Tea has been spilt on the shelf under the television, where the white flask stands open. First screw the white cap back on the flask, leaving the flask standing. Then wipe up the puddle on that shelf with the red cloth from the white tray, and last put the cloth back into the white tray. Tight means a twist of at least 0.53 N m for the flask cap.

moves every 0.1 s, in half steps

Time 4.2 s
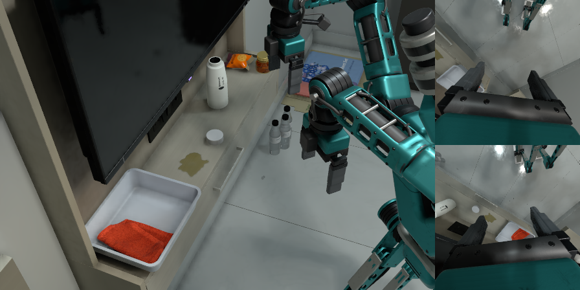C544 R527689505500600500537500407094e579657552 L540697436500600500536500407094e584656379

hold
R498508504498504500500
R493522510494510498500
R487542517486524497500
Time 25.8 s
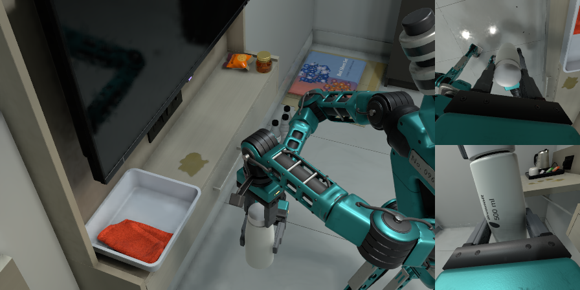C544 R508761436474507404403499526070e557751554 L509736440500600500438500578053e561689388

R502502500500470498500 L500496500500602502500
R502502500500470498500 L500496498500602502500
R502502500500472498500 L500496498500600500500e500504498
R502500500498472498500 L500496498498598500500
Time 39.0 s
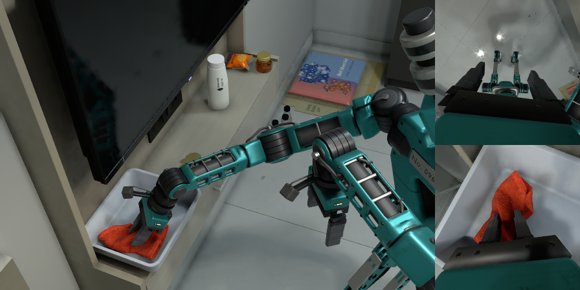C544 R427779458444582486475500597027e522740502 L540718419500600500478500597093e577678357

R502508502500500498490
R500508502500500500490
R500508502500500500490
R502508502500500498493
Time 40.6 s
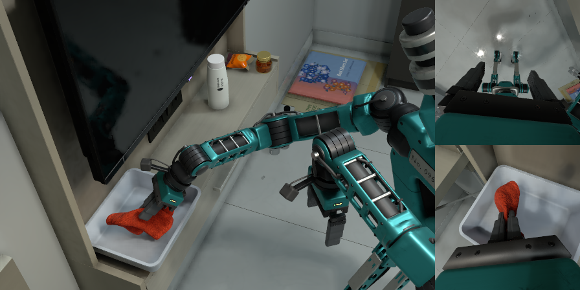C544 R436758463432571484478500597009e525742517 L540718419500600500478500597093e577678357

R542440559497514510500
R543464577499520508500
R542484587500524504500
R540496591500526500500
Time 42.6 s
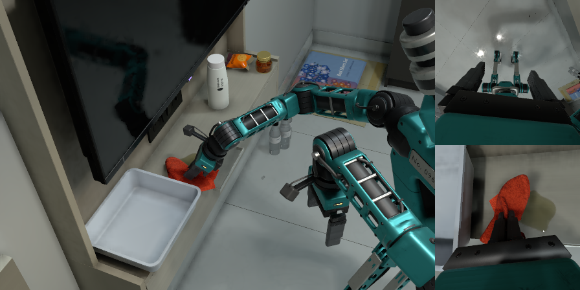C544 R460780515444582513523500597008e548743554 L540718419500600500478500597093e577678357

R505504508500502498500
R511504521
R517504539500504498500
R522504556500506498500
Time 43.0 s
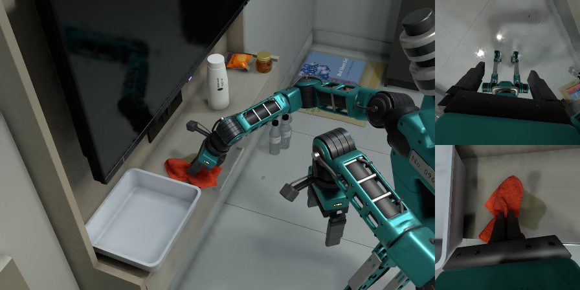C544 R463780521444582514525501597008e551740557 L540718419500600500478500597093e577678357

R528504564502506500500
R529504568502506500500
R529504568500506498500
R527502568500506498500
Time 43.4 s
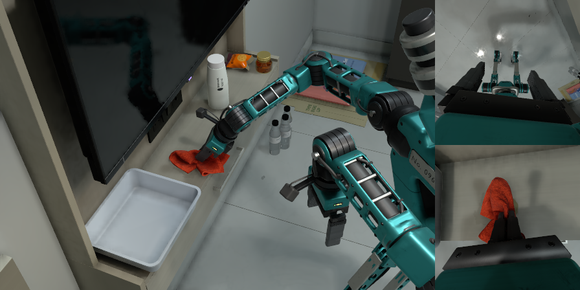C544 R469780535445582516529501596008e559726566 L540718419500600500478500597093e577678357

R512502565500506498500
R492502556500506498500
R467502536
R451502509502500500500
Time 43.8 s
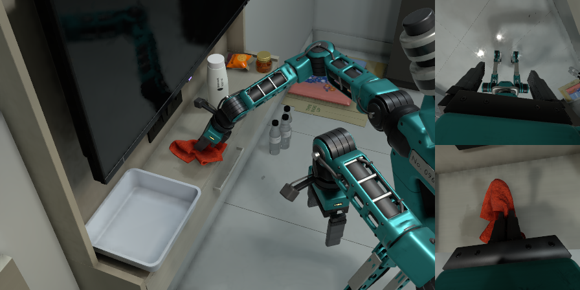C544 R465780545446582518532500595008e560718568 L540718419500600500478500597093e577678357

R454504473502496500500
R464504443500494500500
R469504432500494500500
R471504430500494500500
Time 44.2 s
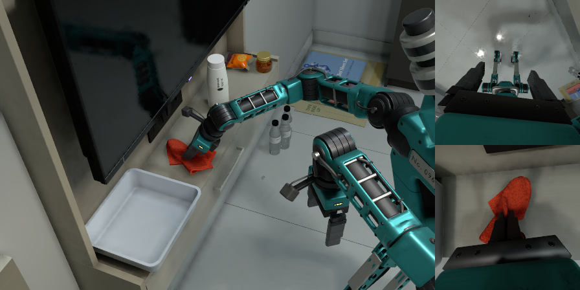C544 R457780534445582516528500596008e554736561 L540718419500600500478500597093e577678357

R471504430500494500500
R475504430500494500500
R492504441
R511504459
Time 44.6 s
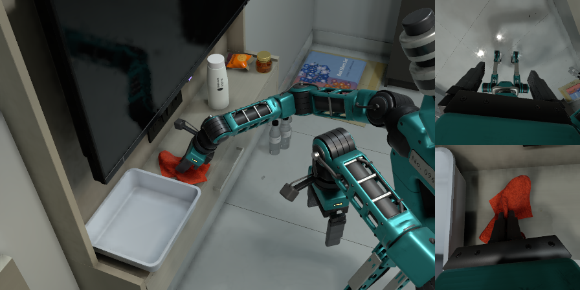C544 R454780521444582515525500597008e547743552 L540718419500600500478500597093e577678357

R524504500
R529504542498502500500
R530504566500506500500
R529504568500508498500
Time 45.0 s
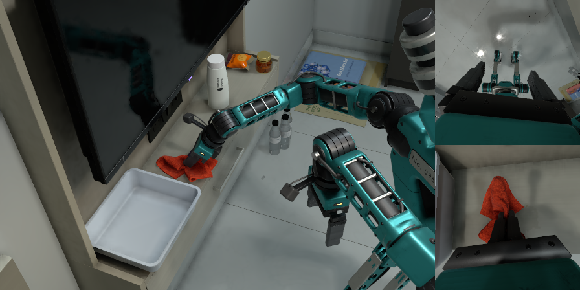C544 R460780530444582515527501596008e552738559 L540718419500600500478500597093e577678357

R531504568500506498500
R532504566502506498500
R538502557502506498500
R541502539502506500500
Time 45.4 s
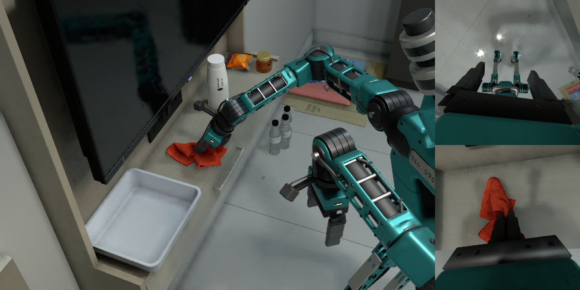C544 R467780543445582518531500595008e560722568 L540718419500600500478500597093e577678357

R534502498500502500500
R519502459500498498500
R498504442500496498500e497596488
R480504435500494498500
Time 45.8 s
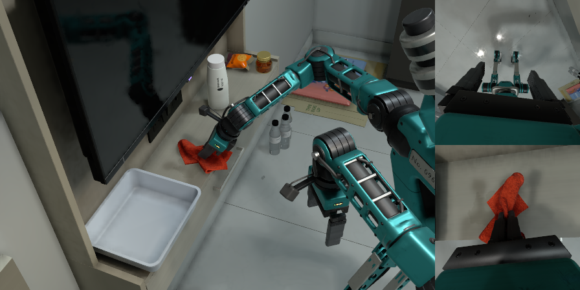C544 R470780535445582517530500596008e560722568 L540717419500600500478500597093e577678357

R473504432500494500500
R469504428500494500500
R471504430498494500500
R472504436498494500500
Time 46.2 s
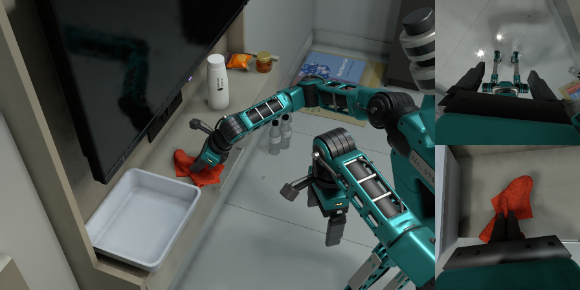C544 R464780520444582514525500597008e553740558 L540718419500600500478500597093e577678357

R479504452500496500500
R488504469500496500500
R493504483
hold
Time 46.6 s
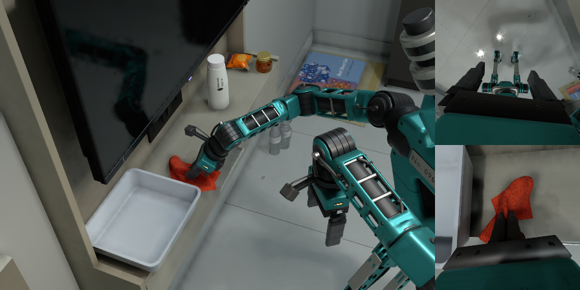C544 R461780515444582514524500597008e549744553 L540718419500600500478500597093e577678357

hold
hold
R498488496500500502500
R498468496502500506500
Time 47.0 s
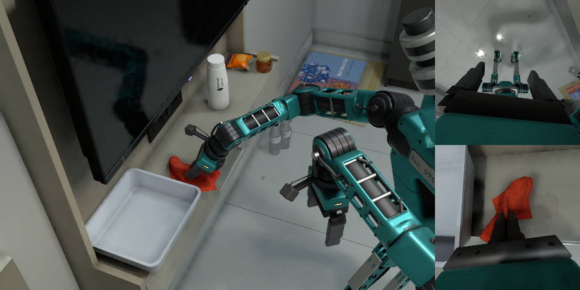C544 R461778515443581514523500597008e549744553 L540718419500600500478500597093e577678357

R494436496503500512500
R493408491505500518500
R489400481505500520500
R482406467505500518500
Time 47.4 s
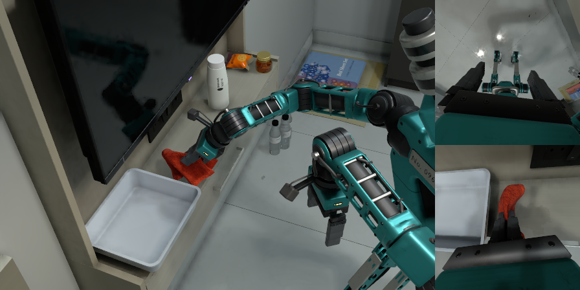C544 R459759511433572516523500597008e547740554 L540718419500600500478500597093e577678357

R472434440503500512500
R462464417501498508500
R458486405
R459498403502498502500
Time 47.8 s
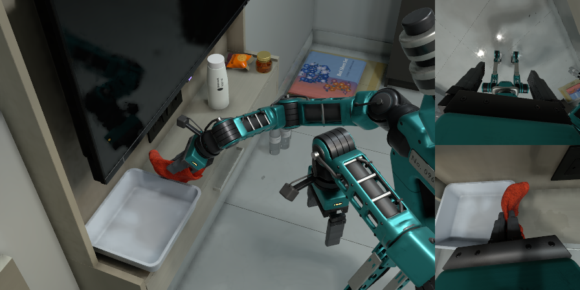C544 R451752493429569516522500597008e535743538 L540718419500600500478500597093e577678357

R459504403
R459506403500498502500
R460504407
R462504415498498500500
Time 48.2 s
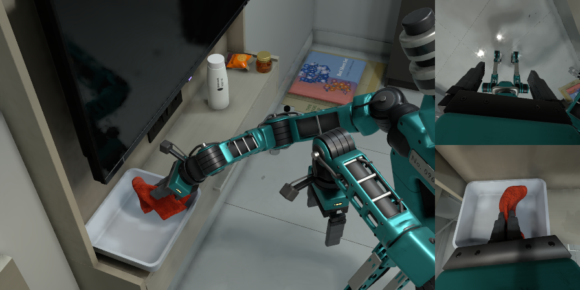C544 R442752472429568516521500598008e526743518 L540718419500600500478500597093e577678357

R472504436
R483504461500498500500
R491502483
hold
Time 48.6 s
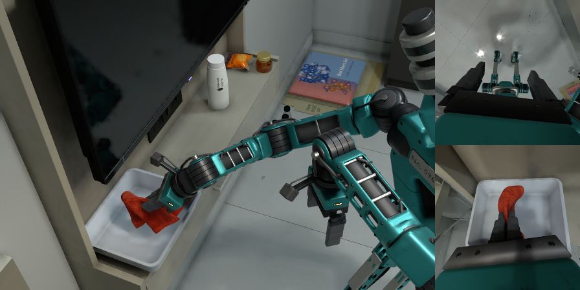C544 R438753464429568515520499598008e523741508 L540718419500600500478500597093e577678357

R500502500
hold
hold
hold
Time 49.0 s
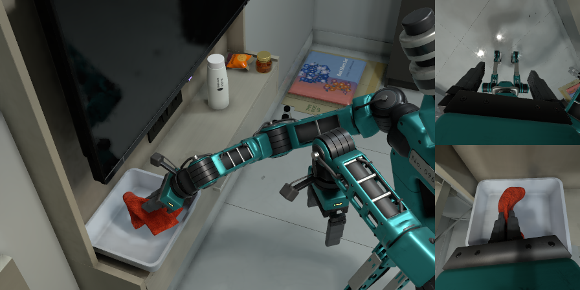C544 R438753464429568515520500598008e523741508 L540718419500600500478500597093e577678357

hold
hold
hold
hold
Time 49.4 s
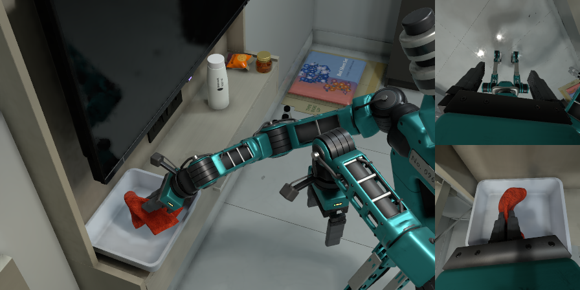C544 R438753465429568515520500598008e523741508 L540718419500600500478500597093e577678357

hold
hold
hold
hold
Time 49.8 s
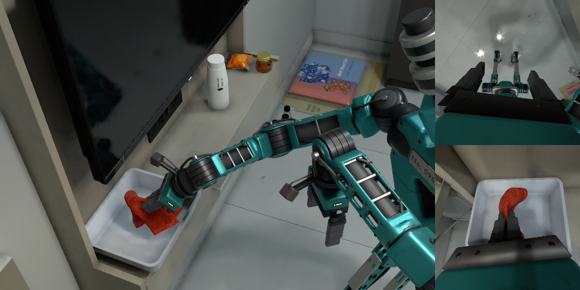C544 R438753465429569515520500598008e523741508 L540718419500600500478500597093e577678357

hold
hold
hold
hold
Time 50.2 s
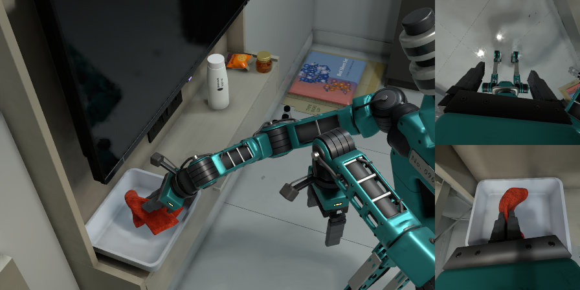C544 R438753465429568515520500598008e523741508 L540718419500600500478500597093e577678357

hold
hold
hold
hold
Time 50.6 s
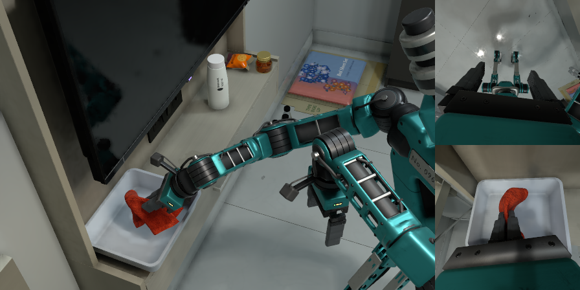C544 R438753465429568515520500598008e523741508 L540718419500600500478500597093e577678357

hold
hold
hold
R496508502498500498500
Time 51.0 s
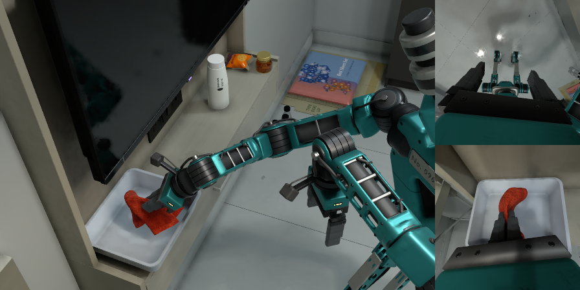C544 R438753465429569515520500598008e523741508 L540718419500600500478500597093e577678357

R488522505498500494500
R475540512497500488500
R463556517495500484500
R459566519495500480500
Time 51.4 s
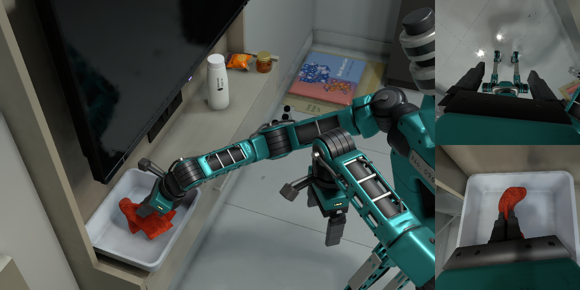C544 R432763468437576513520500598008e522740506 L540718419500600500478500597093e577678357

R459568517495500480500
R473560512497500486500
R488550505
R496534502
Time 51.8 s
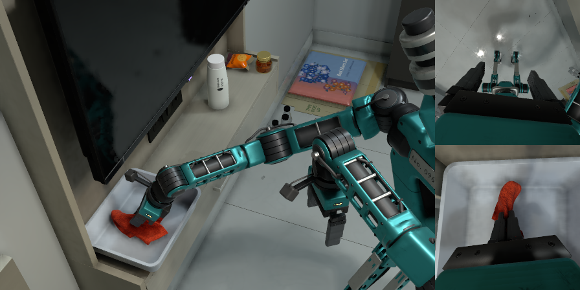C544 R427776470444582512520500598008e521738500 L540718419500600500478500597093e577678357

R500520500500500500500
R500508500
hold
hold
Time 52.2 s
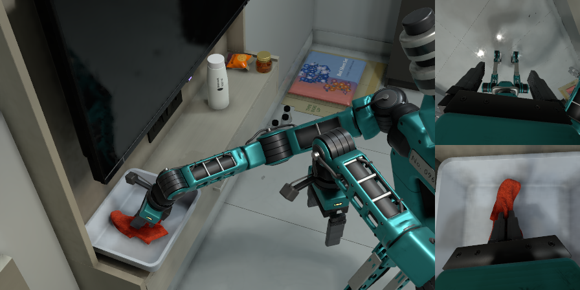C544 R427777470444582512520500598008e522739499 L540718419500600500478500597093e577678357

hold
hold
hold
R500500498
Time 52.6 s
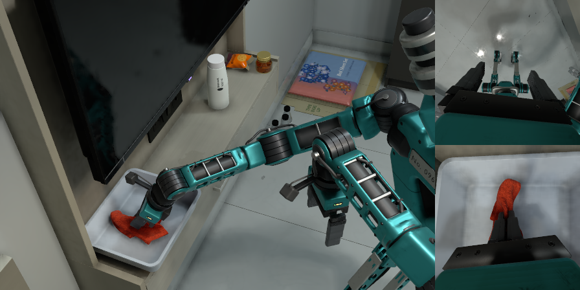C544 R427777470444582512520500598008e522739499 L540718419500600500478500597093e577678357

hold
hold
hold
R500502500500500500540
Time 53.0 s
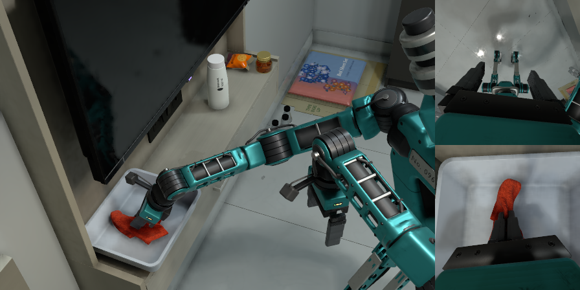C544 R427777470444582512520500598008e522739499 L540718419500600500478500597093e577678357

R500502500500500500540
R500502500500500500540
R500500500500500500540
R500500500500500500539
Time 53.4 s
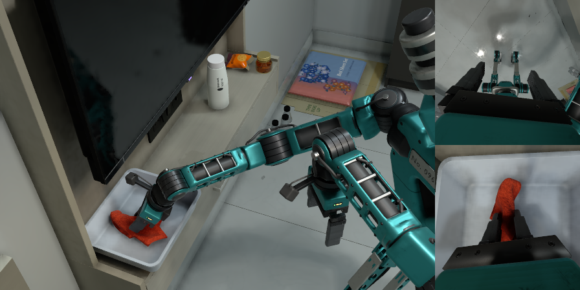C544 R427777469444582512520500598035e522739499 L540718419500600500478500597093e577678357

hold
hold
hold
hold
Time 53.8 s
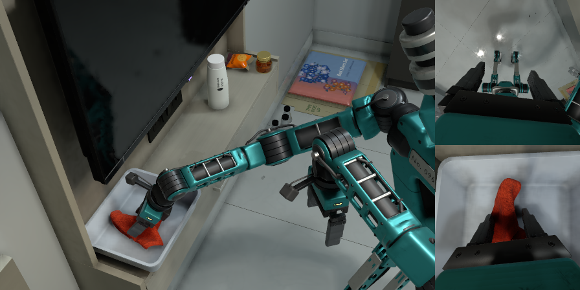C544 R427777470444582512520500598060e522739499 L540718419500600500478500597093e577678357

hold
R504492498500500500504
R508480497500500504500
R518460497501500508514
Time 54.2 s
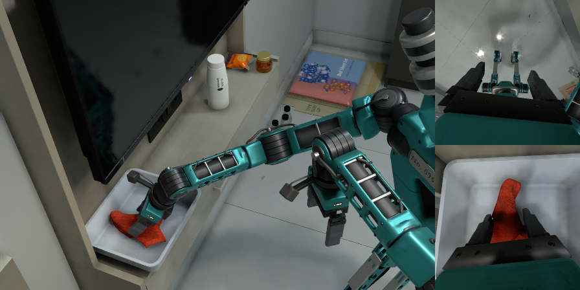C544 R428774469442580512520500598068e522740501 L540718419500600500478500597093e577678357

R532436496503500512500
R547424491503500514507e508516535
R561426486503500514500
R571436485503500510500
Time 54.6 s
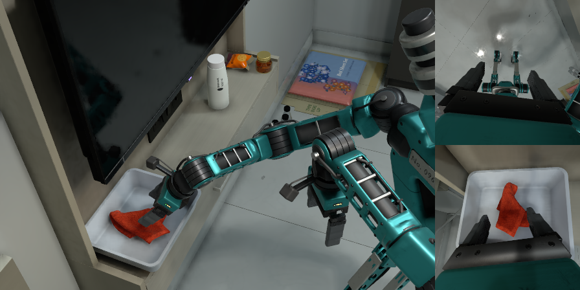C544 R440758467434574513520500598080e524743509 L540718419500600500478500597093e577678357

R579450483503500508500
R569466485502500506500
R549480489
R526490494
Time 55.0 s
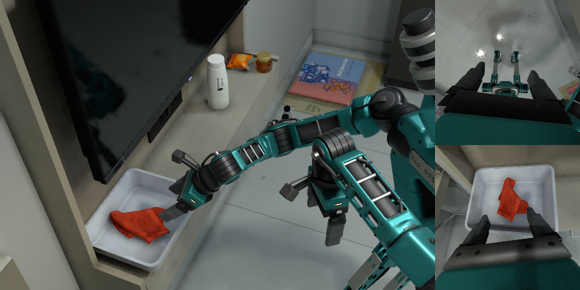C544 R453751464431571514520500598080e525745513 L540718419500600500478500597093e577678357

R510498499
hold
hold
hold
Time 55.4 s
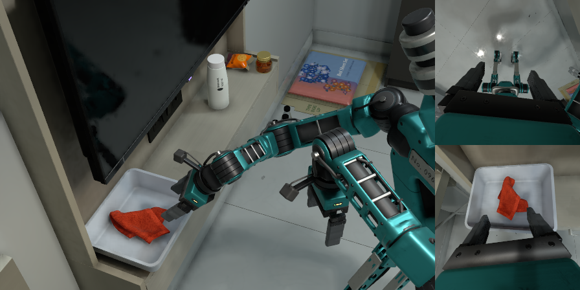C544 R454751464431571514520500598080e526745513 L540718419500600500478500597093e577678357

hold
R500500500500500502500
hold
R500500500
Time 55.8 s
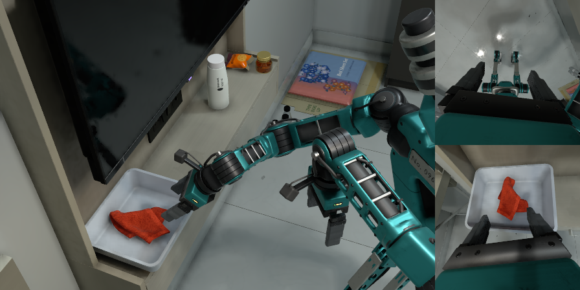C544 R454751464430571514520501598080e526745513 L540718419500600500478500597093e577678357

hold
hold
hold
hold
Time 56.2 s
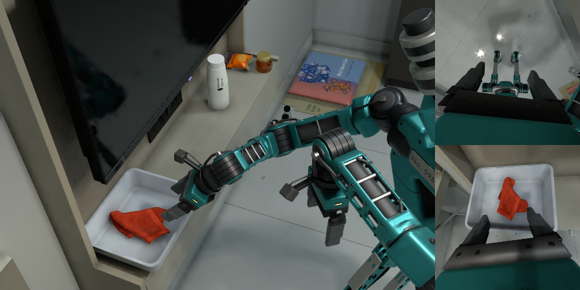C544 R454751464430570514520500598080e526745513 L540718419500600500478500597093e577678357

hold
hold
hold
hold
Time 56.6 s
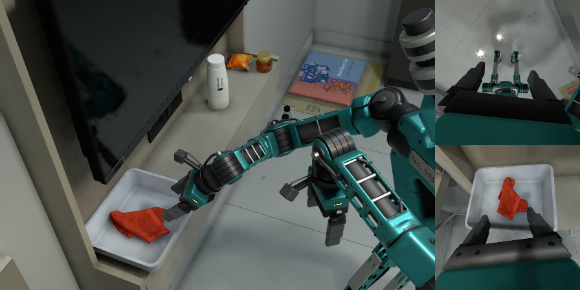C544 R454751464430570514520500598080e526745513 L540718419500600500478500597093e577678357

done
